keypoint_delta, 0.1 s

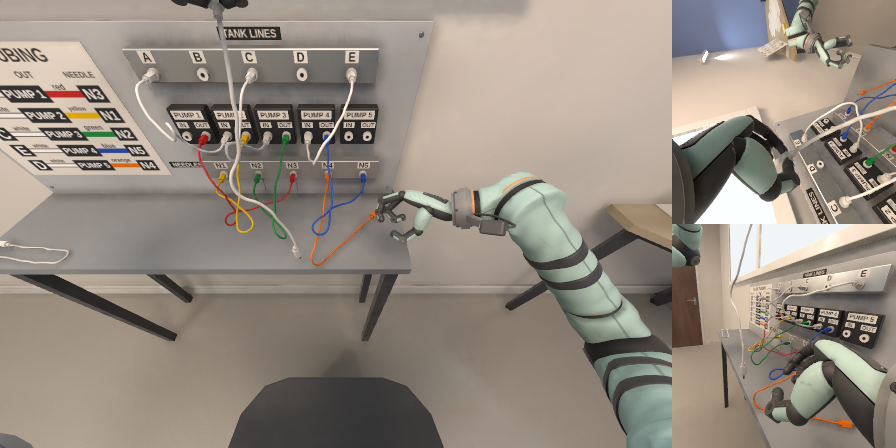R 87 318 253, -67 70 -25, -56 -26 79, 12, tips 14 22 91, 15 57 91, 6 37 62. L -114 30 305, -14 62 77, -98 -1 -18, 3, tips 14 -27 90, 15 -49 92, 6 -37 53. Base. Head 0 43. Camera 1367, 0 77 64, 100 0 0

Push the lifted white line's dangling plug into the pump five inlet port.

R500500500502501496497499503t500500500i500500500m500500499 L503499499505501502496501500t500494497i501506497m500500499 B500500500
